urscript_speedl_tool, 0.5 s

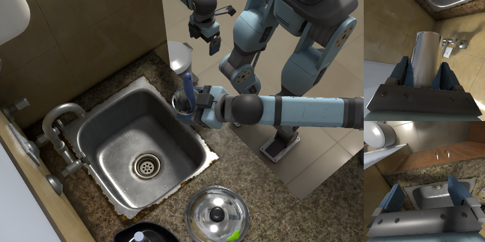R 24 1058 914, 0 100 0, 62 0 -79, 94. L -27 876 543, -81 46 37, -31 20 -93, 64. Camera 2151, -4 87 49, 100 5 0

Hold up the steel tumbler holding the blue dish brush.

speedl(in_tool([0.000, 0.000, 0.000, 0.00, 0.00, 0.00]), a=5) # right
rq_move(0) # right
speedl(in_tool([0.001, 0.022, 0.081, 0.62, 0.07, 0.30]), a=5) # left
rq_move(108) # left
